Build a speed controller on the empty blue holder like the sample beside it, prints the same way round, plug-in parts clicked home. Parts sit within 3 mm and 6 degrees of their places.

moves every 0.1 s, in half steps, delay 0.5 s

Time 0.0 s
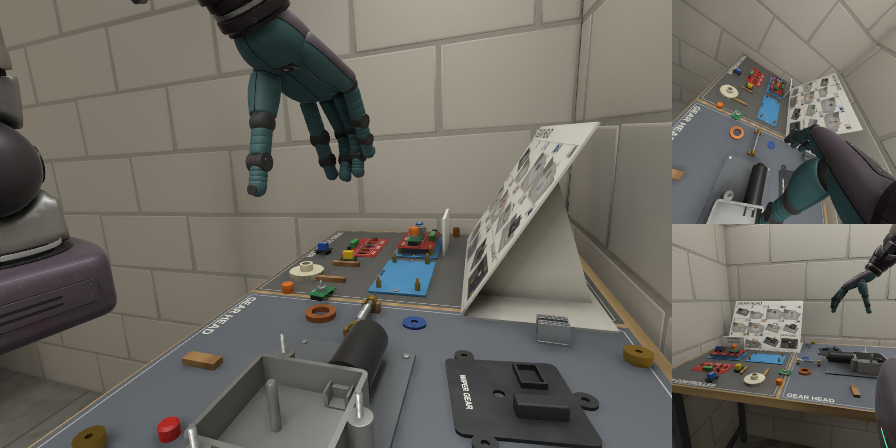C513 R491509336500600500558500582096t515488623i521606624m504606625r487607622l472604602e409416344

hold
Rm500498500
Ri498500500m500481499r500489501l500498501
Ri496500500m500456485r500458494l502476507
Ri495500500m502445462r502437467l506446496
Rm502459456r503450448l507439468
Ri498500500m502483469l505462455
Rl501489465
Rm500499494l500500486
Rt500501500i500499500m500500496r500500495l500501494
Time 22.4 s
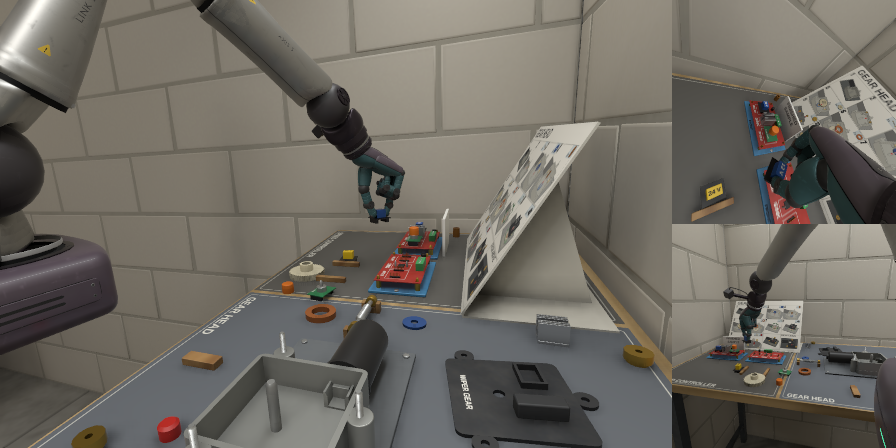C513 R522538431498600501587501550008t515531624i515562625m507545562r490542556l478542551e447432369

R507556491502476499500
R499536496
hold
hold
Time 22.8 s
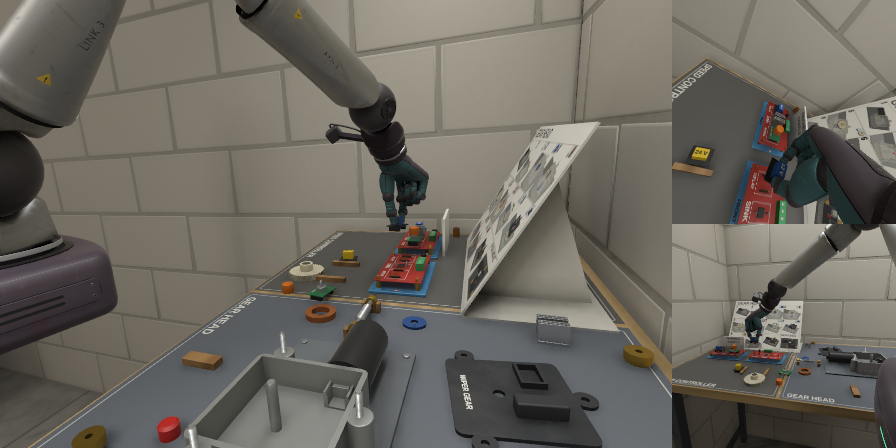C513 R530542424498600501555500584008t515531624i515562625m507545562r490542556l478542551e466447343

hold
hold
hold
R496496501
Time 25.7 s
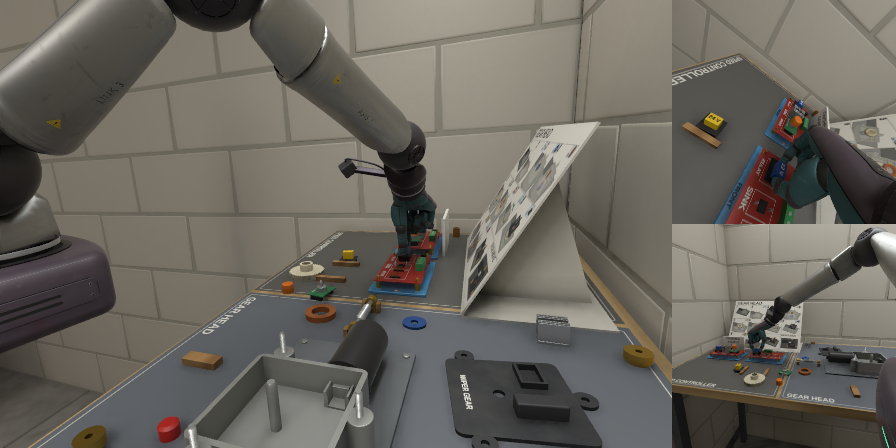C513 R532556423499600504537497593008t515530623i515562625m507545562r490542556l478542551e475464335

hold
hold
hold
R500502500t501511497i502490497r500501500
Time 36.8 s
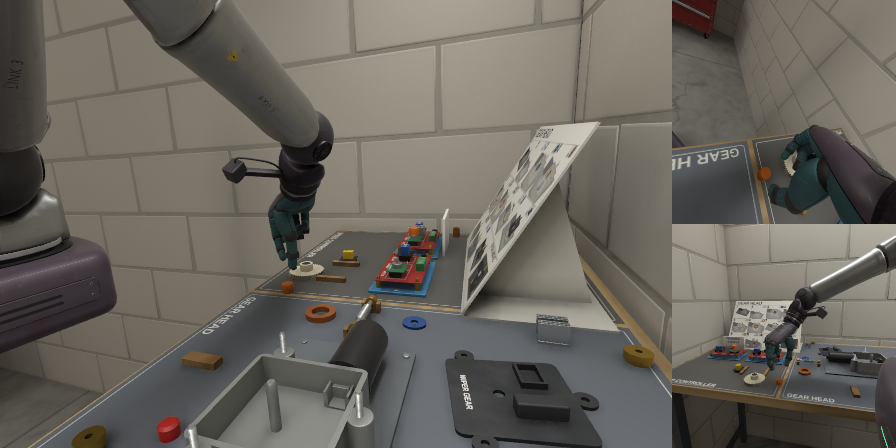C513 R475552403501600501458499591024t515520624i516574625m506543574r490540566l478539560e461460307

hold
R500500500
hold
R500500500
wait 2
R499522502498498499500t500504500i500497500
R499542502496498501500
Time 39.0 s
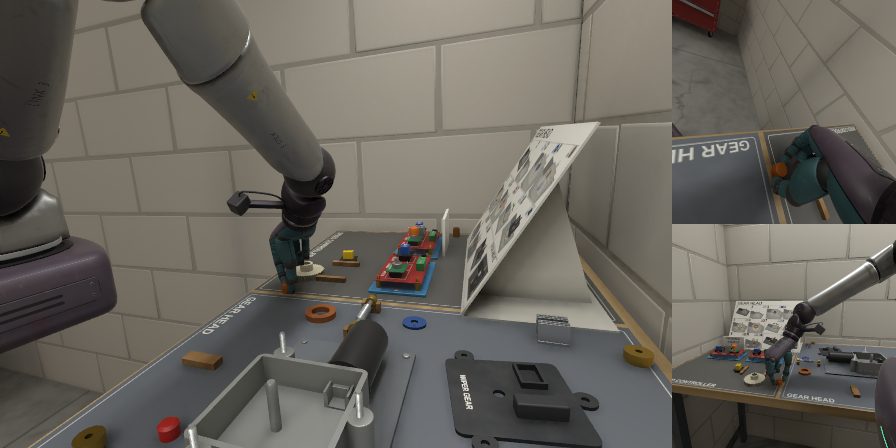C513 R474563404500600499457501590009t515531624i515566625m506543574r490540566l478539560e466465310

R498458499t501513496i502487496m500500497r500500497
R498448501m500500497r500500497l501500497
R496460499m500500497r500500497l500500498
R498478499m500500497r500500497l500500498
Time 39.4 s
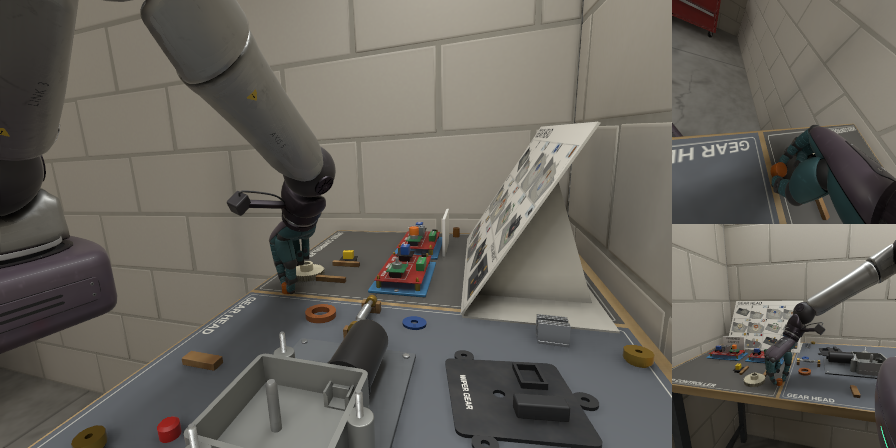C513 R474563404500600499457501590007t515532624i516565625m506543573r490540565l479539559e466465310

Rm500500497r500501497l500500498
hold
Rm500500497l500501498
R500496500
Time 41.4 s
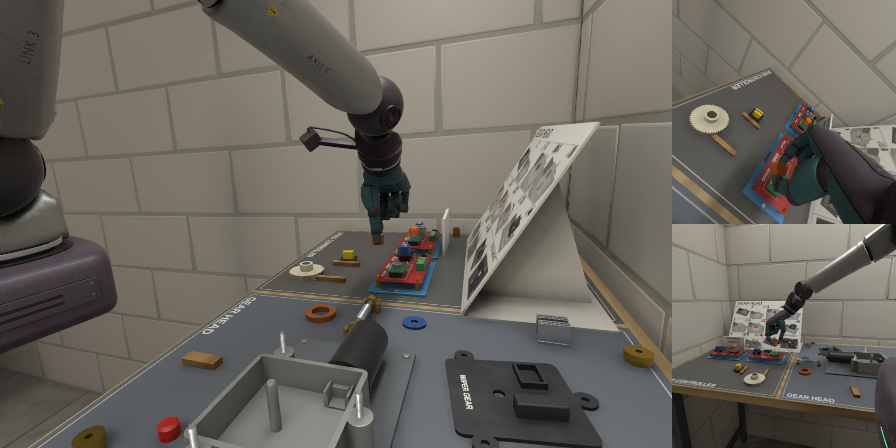C513 R519543403499600500526500596007t515533624i516564625m506545562r490543556l478541551e461452317

hold
hold
hold
R496498499
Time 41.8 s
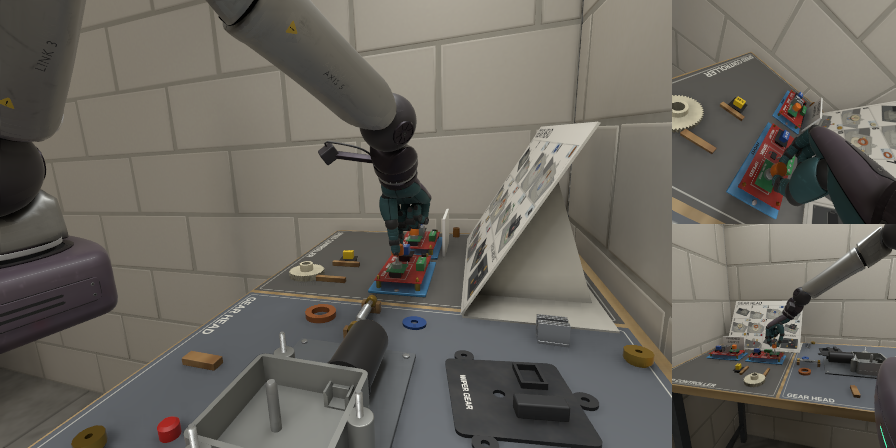C513 R525549402500600501536499593007t515533624i516564625m506545562r490543556l478541551e464454320

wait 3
R496500499
R496504499499500502500
R496508499
R496510499
R496512499
R498512501
R498512501
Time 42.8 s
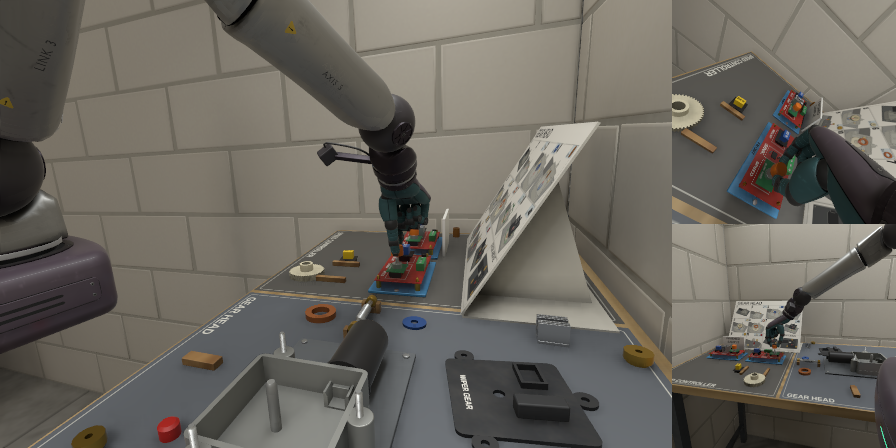C513 R524549402500600501536499593007t515533624i516564625m506545562r490543556l478541551e464454320

R498512499
R498512499
R498498499
hold
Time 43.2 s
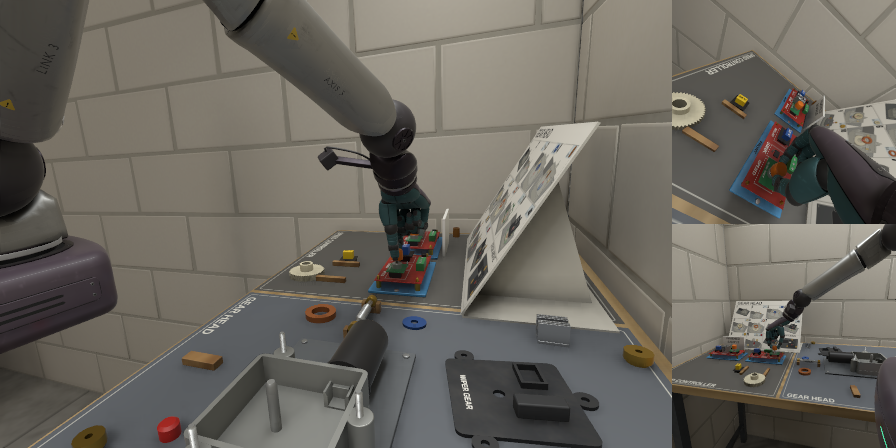C513 R524551402499600500536500593007t515533624i516564625m506545562r490543556l478541551e465455320

hold
hold
hold
hold
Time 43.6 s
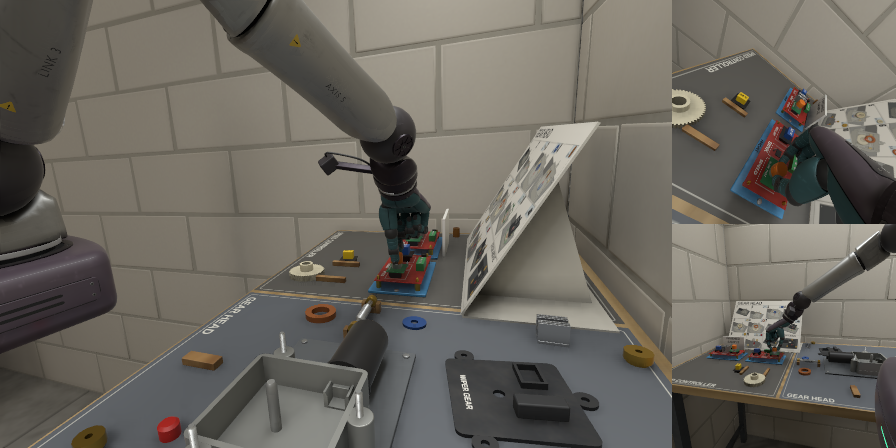C513 R524553402499600501536500593007t515533624i516564625m506545562r490543556l478541551e466456320

Rt501516495i502484495m500500501r500500501
R496504499t503530487i505471487m500500502l501500501
R496508499t506544475i509458475
R496512499t506544473i509457474m500500501
R498516499m500500499
R498522499i509456473r500500499l500500499
R498526501t506542475
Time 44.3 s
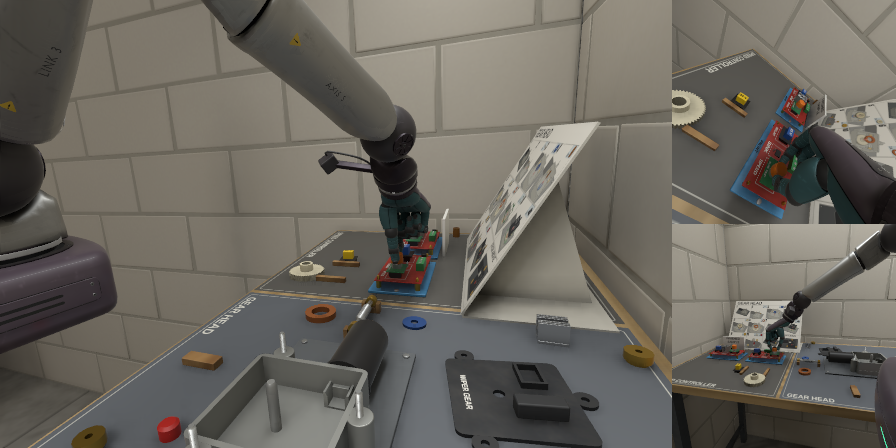C513 R524552402499600500536500593006t515533624i515564625m506545563r490543556l478541551e466456320

R498528501t507542474i509455473
R499528502
hold
R499526502498500501500
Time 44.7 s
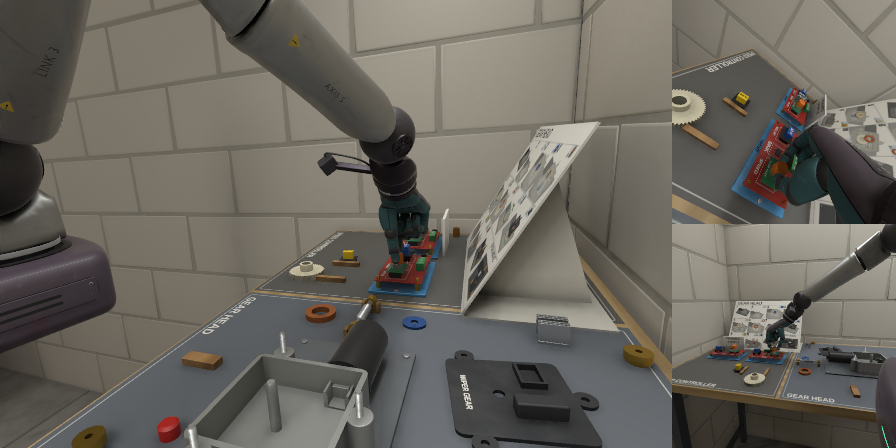C513 R524553402499600501536499593004t515536623i516565625m507545564r490543557l479542552e466456320

hold
hold
R499522502t506535482i507463482
R499520502t502514495i502485496
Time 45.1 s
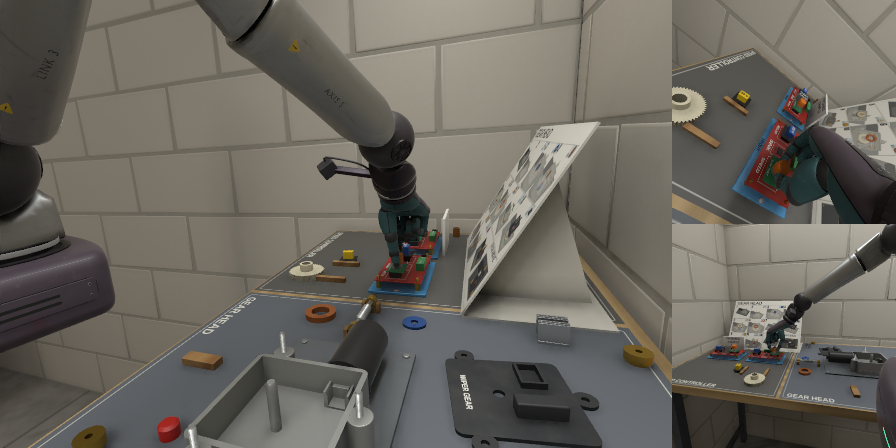C513 R524554402500600501536499593003t514537622i516565624m507545563r490543556l478541551e466457320

Rt500499500i500501500
Rt500498499i500503500
Rt501497499i500505500
Rt502480501i500518502m500499505r500500503l501498502
Rt502476502i499523502m500500506r500499504l501498505
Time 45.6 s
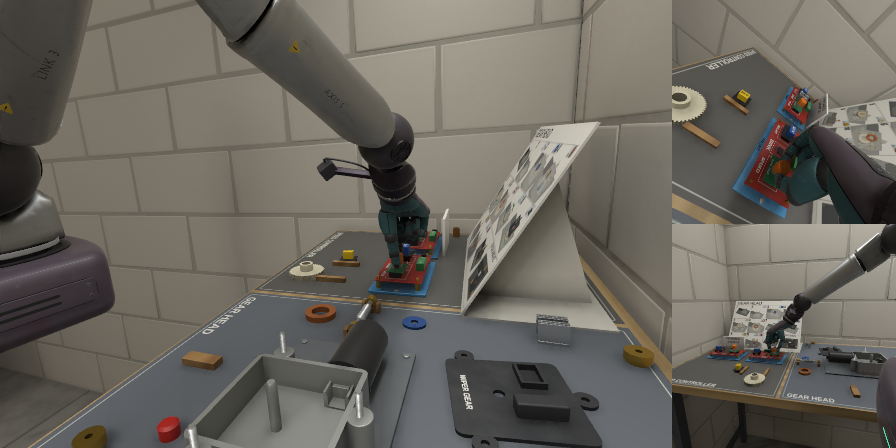C513 R524554402500600501536499593003t514536623i516564624m507545563r490543556l478541551e467457320

R498500499t502475501i499527501m500500506r500498507l500499504
R501470496500506500500t501493500i499527500m500500506l500499503
R510428488500516500500t500502500i500501500m500499505r500500503l500500502
R519390470500532500500i500489501r500500502
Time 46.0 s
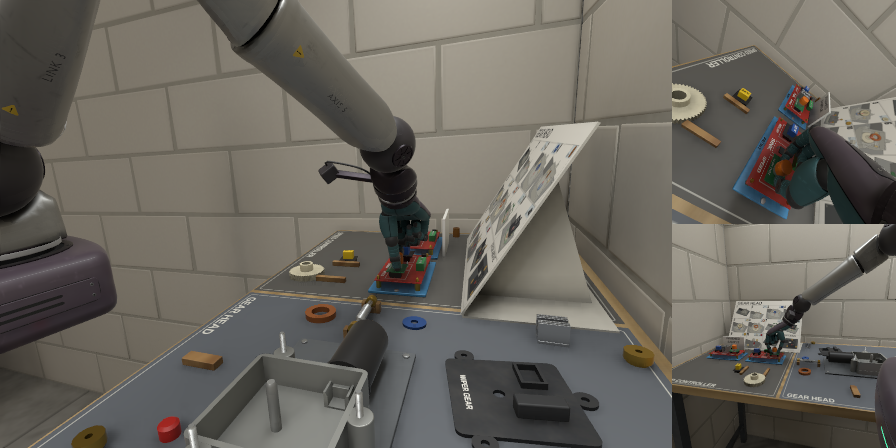C513 R524556402499600500536500593007t513533622i516566623m507545563r490543556l478541551e467457320

R528374452498548499500t500503501i500487501m500500502r500500502l501500502
R533374434498564499500l501499502
R528384423499574498500t500501500l500500502
R511412410499580498500r500499501l500500502
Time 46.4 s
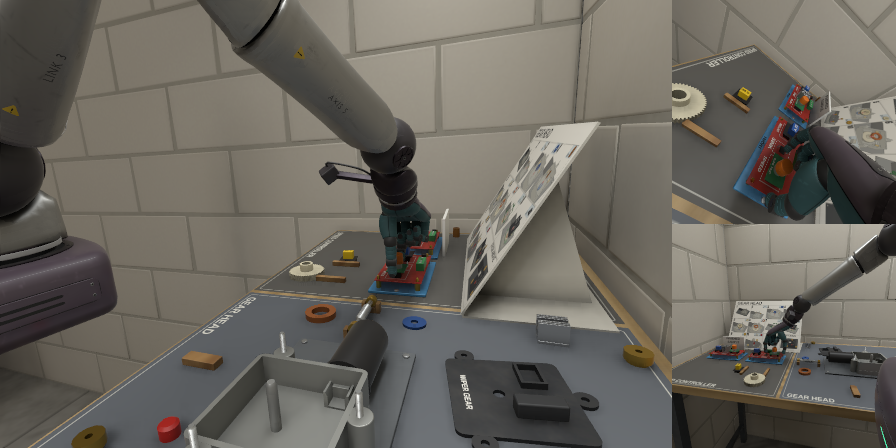C513 R525555402499600500537500593045t515509624i515592625m507544570r490541563l478539555e467457320

R492440400498584499500
R479468390500586500500
R477486388501586498500
R508496390499584498500
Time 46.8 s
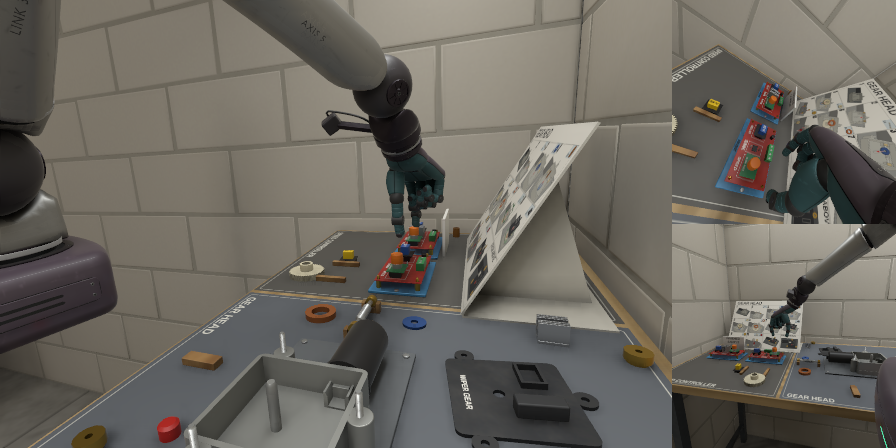C513 R529538396499600500556501583035t515513624i515581626m506543574r490541565l479539558e454440324

R549496399499582498500e509498573
R595498419498572499500
R625502437498562499500
R643504450498552499500
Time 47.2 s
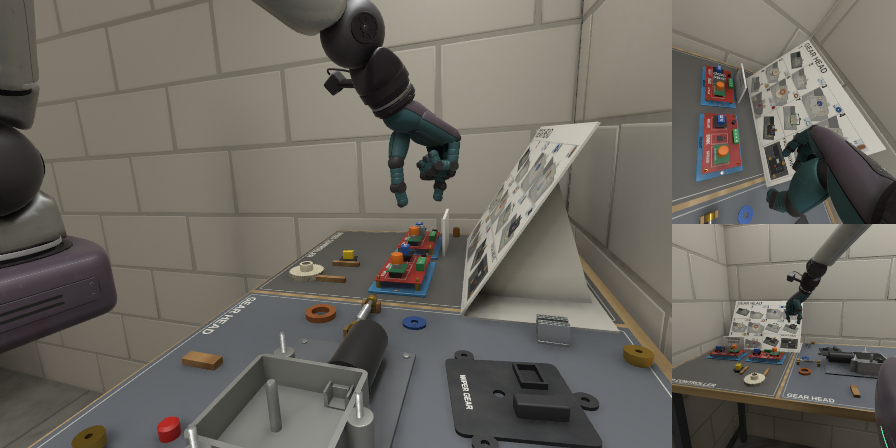C513 R530523378499600500591501540033t515514624i515580626m506544574r490540566l478539560e436425337

R642514461498544499500
R608554470498530499500
R566598479498518499500
R528626489
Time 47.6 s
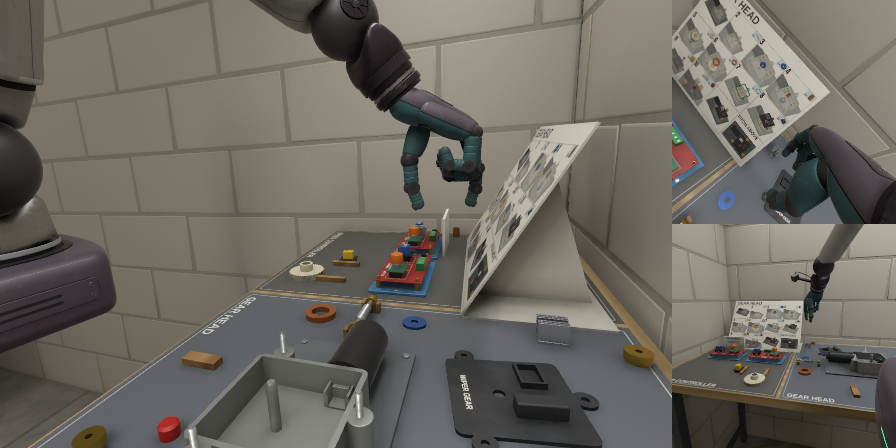C513 R536522360500600500600500491033t515514624i515580626m506544574r490540566l478539560e434423349

R507628496498502499500
R500610500
R498588499
R496554499
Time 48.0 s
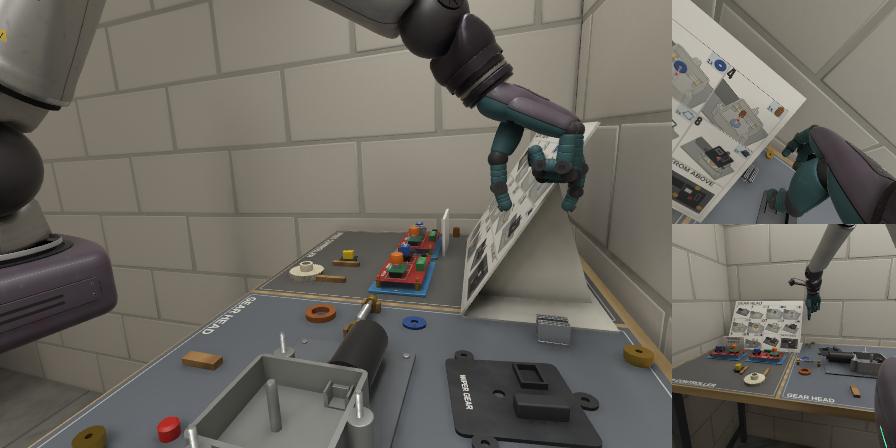C513 R560524352500600500593500464033t515514624i515580626m506544574r490540566l478539560e453434355

hold
hold
hold
hold
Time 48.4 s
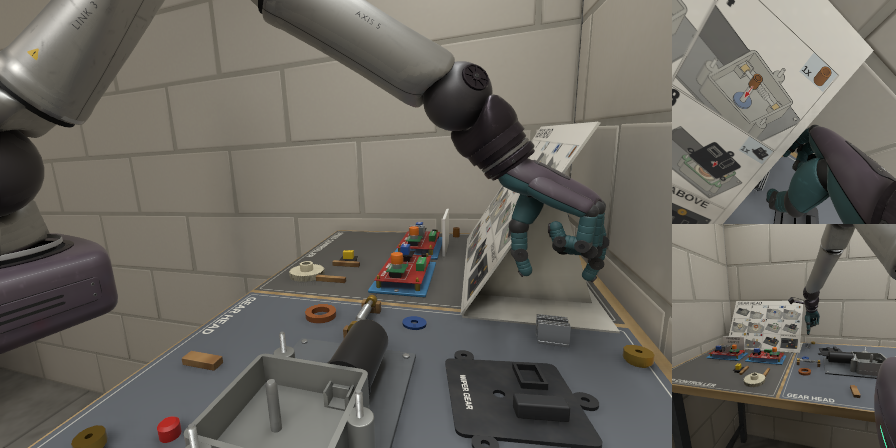C513 R564546350500600500592500460033t515514624i515580626m506544574r490540566l478539560e464445360

R498500499509500496500
R497500497519500493500
R496502493526500489500
R494502492528500487500
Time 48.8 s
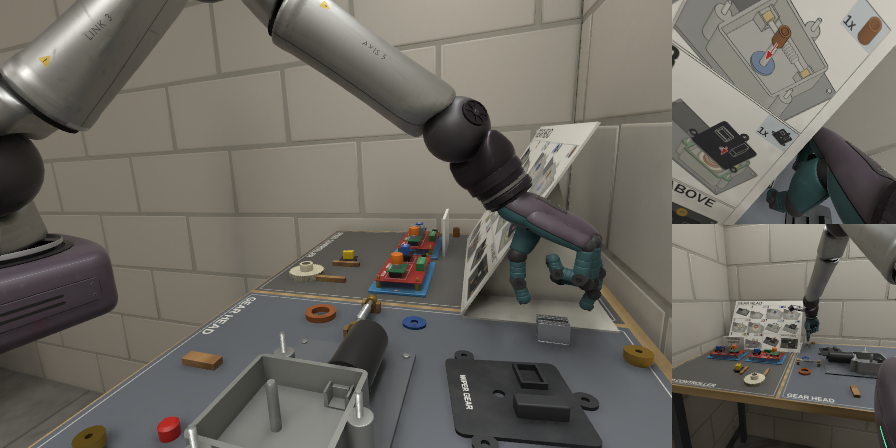C513 R564553350500600499592499461033t515514624i515580626m506544574r490540566l478539560e466448362

R495502495528500487500
R495500496524500490500
R497498497514500494500
hold
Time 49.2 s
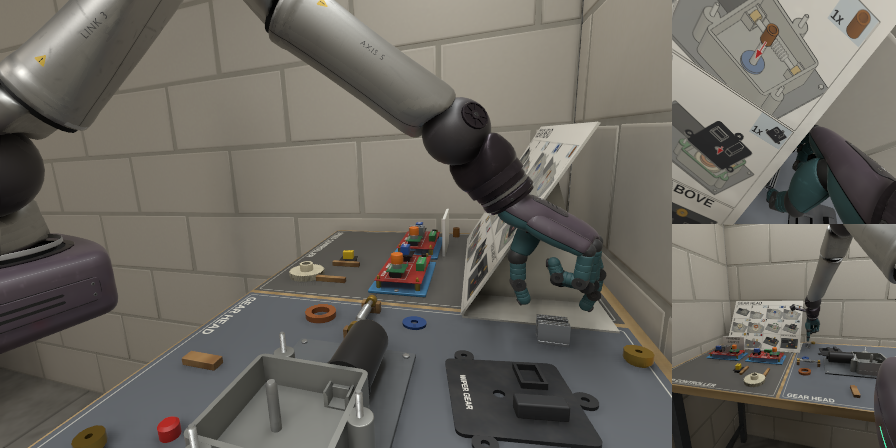C513 R564553350503600506592500461033t515514624i515580626m506544574r490540566l478539560e466447359

hold
hold
hold
R498518501502500501500t500504500i500495500
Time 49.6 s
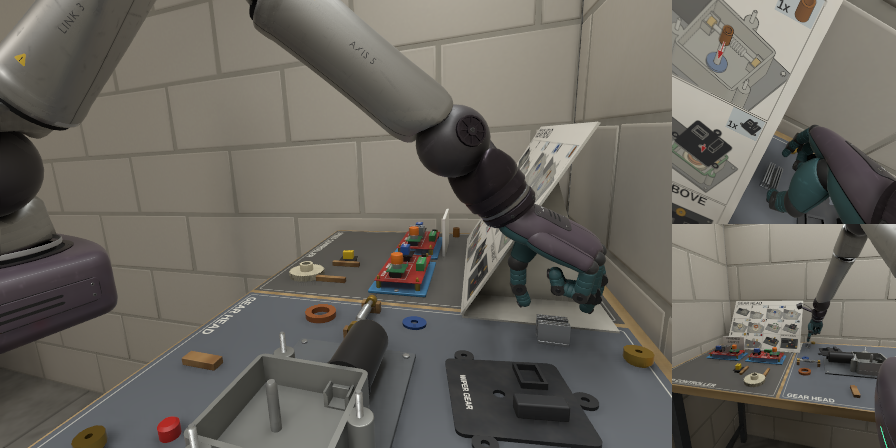C513 R564554350510597521592500460033t515514624i515580626m506544574r490540566l478539560e465446348

R499536504
R499544504t500504500i500495500
R499534502t500504500i500494500
R498518501i500494500
Rt500504500i500494500
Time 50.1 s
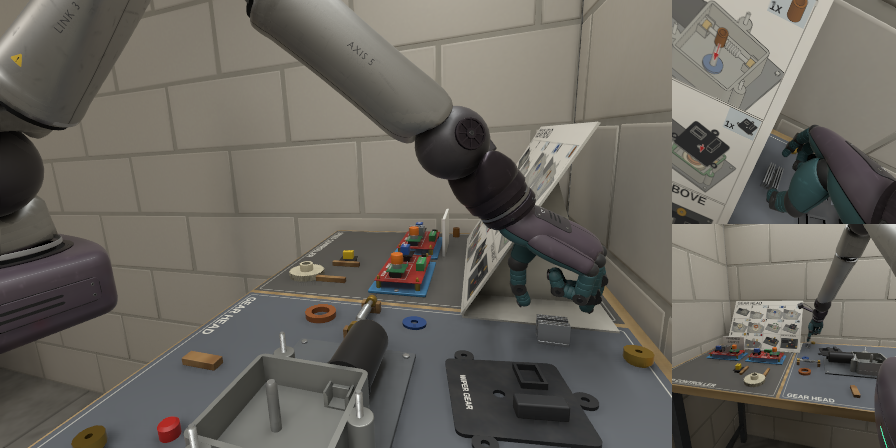C513 R564554350510597523592500461033t515514624i515580626m506544574r490540566l478539560e465446346

Rt500504500i500494499
Rt500504500i500494499
Rt500504500i500497500
Rt500504499i500495499m500500499l500500499
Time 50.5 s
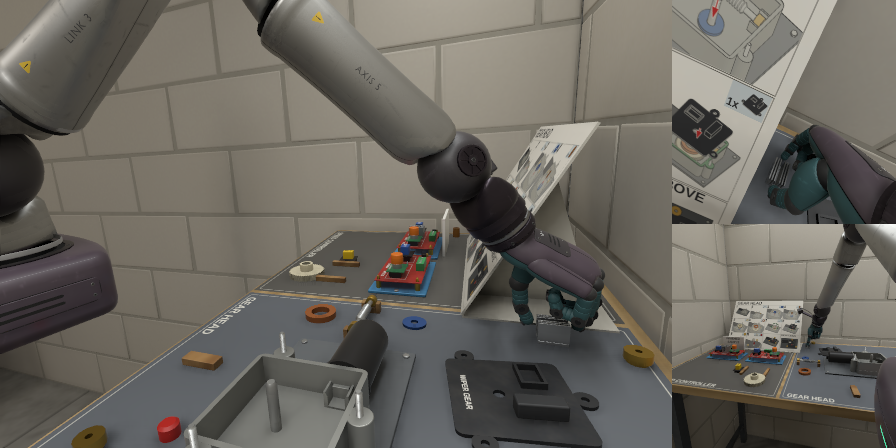C513 R564561350510597524592500461024t515519624i515573626m507544574r490540566l478539560e468450347

Rt500510498i501489497m500500497r500500497l501500498
R496496499t501515496i502484495l501500497
R496486499m500500497r500500497
R498472499t501516497i502485496m500500497r500500497l501501497
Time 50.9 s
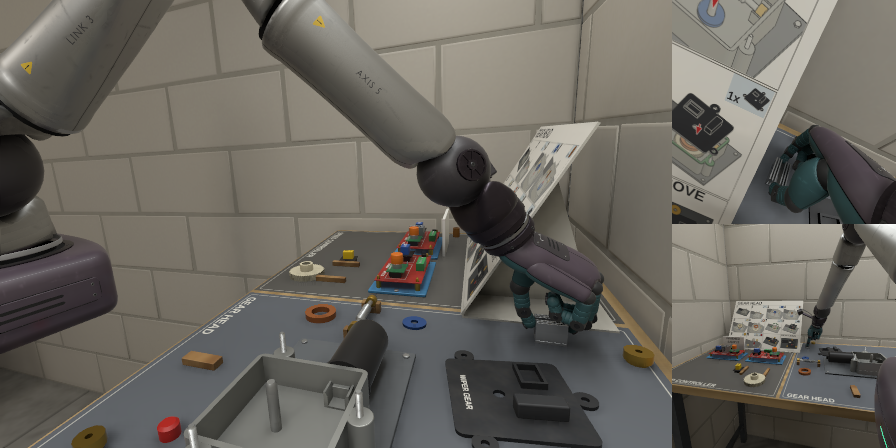C513 R564561351510597524592500461019t515522624i515567625m507544574r490540566l478539560e469450347

R498454499m500500497r500500497
R496446499m500500497r500500497l501501498
R498458499t501515496m500500497r500500497l500500498
R496478499
Rm500500497r500501497l500500498
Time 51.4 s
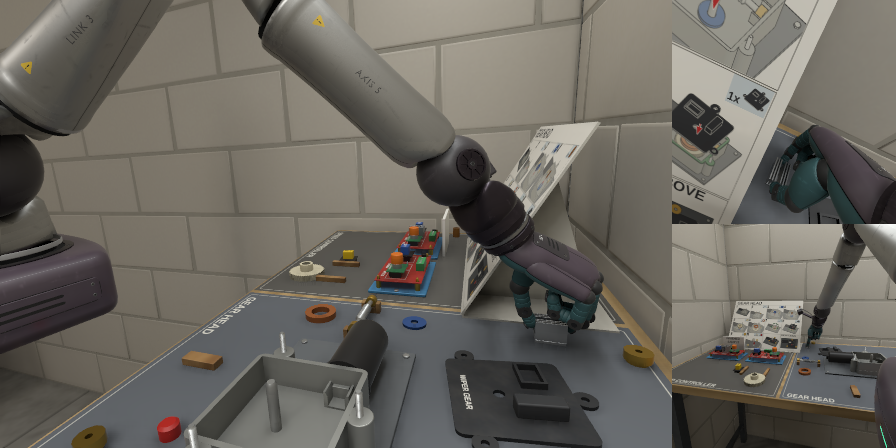C513 R564561351510597524592500461016t515524624i515566625m507544571r490540563l479539557e468450347

hold
hold
R481472516m500501498r500501499l500501499
R461448529
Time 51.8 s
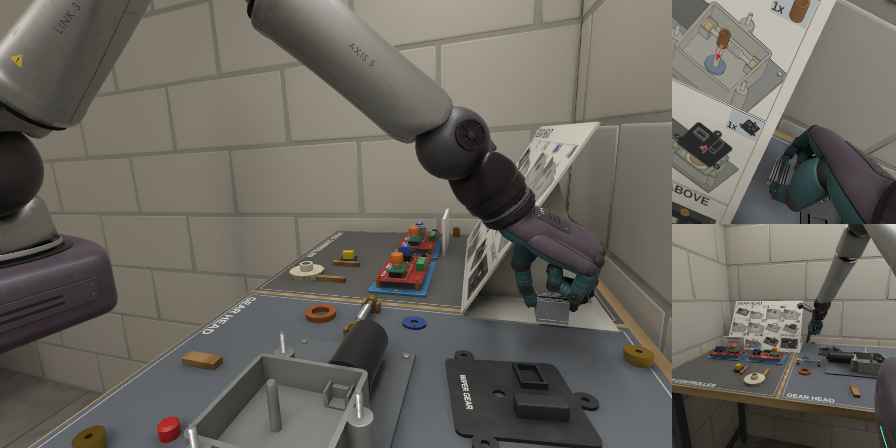C513 R564553351510597524592500460016t515524624i515566625m507544567r490540560l479540554e465446346

R423440539
R388452535r499501499l500501499
R365472531
R357484529500498500500
